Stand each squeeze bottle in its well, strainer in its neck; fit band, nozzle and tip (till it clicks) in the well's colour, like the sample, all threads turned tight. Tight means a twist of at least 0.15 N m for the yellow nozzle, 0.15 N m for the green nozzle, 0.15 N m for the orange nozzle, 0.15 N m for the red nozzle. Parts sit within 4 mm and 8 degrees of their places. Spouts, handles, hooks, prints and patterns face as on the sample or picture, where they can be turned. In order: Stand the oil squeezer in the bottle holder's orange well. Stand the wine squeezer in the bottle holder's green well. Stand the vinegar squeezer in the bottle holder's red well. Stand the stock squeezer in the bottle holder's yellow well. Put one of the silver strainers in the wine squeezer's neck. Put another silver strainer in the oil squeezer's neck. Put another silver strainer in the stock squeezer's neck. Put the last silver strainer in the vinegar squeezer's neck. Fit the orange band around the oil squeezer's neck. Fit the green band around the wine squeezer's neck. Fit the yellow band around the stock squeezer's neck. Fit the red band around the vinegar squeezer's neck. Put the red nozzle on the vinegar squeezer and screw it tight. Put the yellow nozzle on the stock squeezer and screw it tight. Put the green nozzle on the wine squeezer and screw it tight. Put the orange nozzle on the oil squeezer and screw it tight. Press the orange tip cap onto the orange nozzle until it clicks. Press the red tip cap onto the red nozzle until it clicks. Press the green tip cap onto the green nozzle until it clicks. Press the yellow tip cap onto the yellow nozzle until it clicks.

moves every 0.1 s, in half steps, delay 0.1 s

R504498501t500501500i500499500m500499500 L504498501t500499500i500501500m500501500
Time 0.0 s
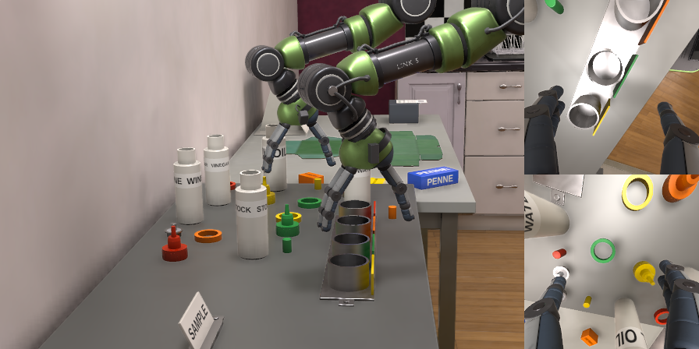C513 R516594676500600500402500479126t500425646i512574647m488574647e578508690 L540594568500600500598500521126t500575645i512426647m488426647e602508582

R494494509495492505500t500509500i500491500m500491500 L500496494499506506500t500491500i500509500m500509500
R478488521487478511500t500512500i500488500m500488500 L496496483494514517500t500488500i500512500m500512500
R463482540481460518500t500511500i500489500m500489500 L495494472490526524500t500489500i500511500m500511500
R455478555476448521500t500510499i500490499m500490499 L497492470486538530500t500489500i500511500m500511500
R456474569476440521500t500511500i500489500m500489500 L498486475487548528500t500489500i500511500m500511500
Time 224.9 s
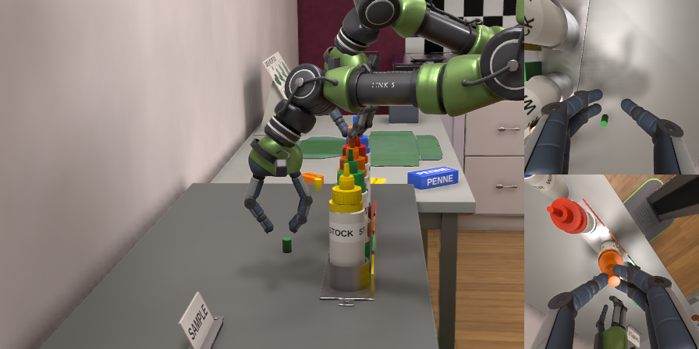C513 R537563605505600496573493432005t500488644i512510646m488510646e626532619 L504598574505600500400505499026t500522646i512479647m488479647e591527528

R502530499t500519490
R502534499
R502534500i500483492
R504534501
R504534501
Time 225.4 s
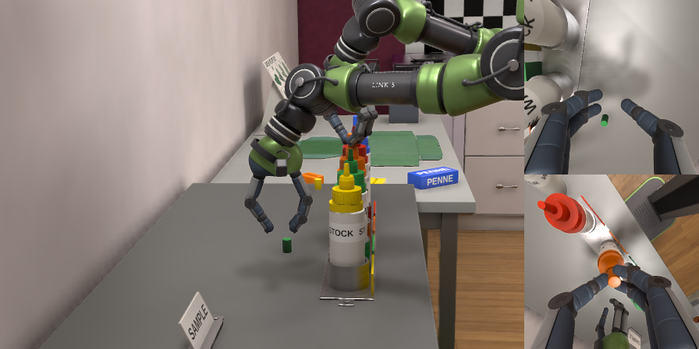C513 R537567605504600496573494432003t500489643i512510645m488509645e627532620 L504597574505600500400505499026t500522646i512479647m488479647e591527528

R504528499
R502510499t500519491i500483493m500487494
R504490499 L500500500
R504480499
R504474499
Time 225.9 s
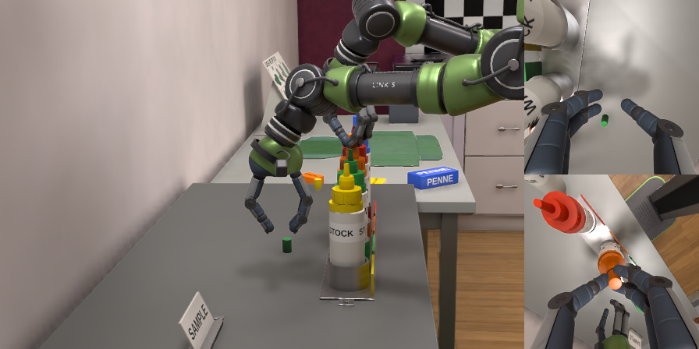C513 R537568605505600496573493432001t500490643i512511646m488506644e627532619 L504598574505600500400505499026t500522646i512479647m488479647e590527528

R504476499
hold
hold
hold
hold
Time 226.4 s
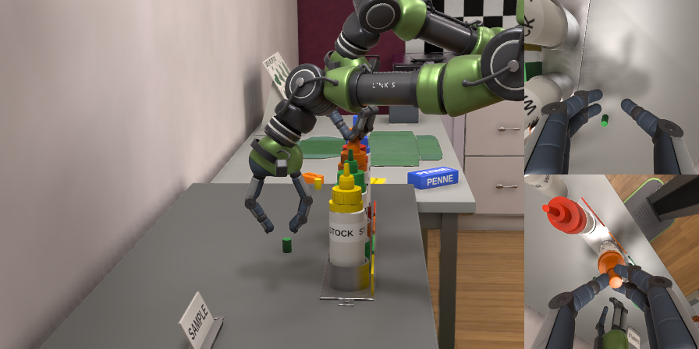C513 R537565605505600496573493432001t500491643i512512646m488506644e627532619 L504598574505600500400505499026t500522646i512479647m488479647e591527528

hold
hold
hold
R502508499t500516492i500483492m500488495
R502516499t500512495i500487495m500492497
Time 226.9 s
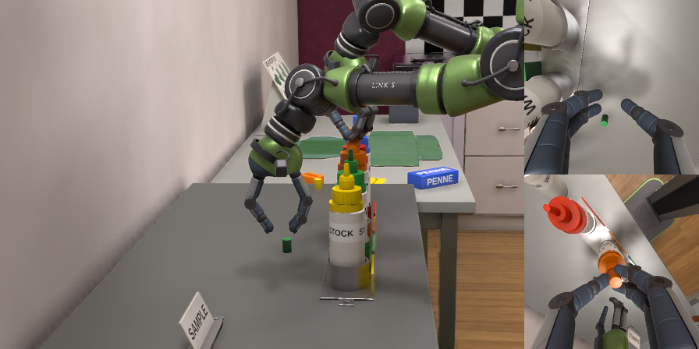C513 R537565605505600496573493432001t500491643i512512646m488506644e627532619 L504598574505600500400505499026t500522646i512479647m488479647e591527528

R502520499t500504499i500496499m500497499
R502516500t500499500i500501500m500501500
Rt500498500i500502500m500502500
Rt500497499i500503499m500503499
R502502499t500497500i500504500m500504500
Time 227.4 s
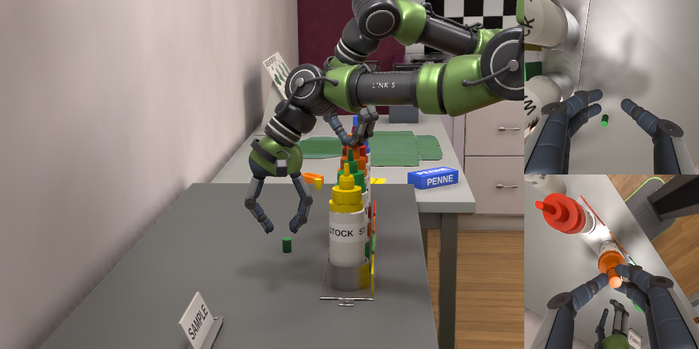C513 R537568605505600496573493432006t500487644i512514646m488508644e628532620 L504598574505600500400505499026t500522646i512479647m488479647e591527528

R502500499t500489501i500510500m500514501
R503492497t500491501i500511500m500517502
R505482497t500493501i500510500m500517502
R504462501t500497501i500505500
R501446511499508504500t500498501i500499500m500501501
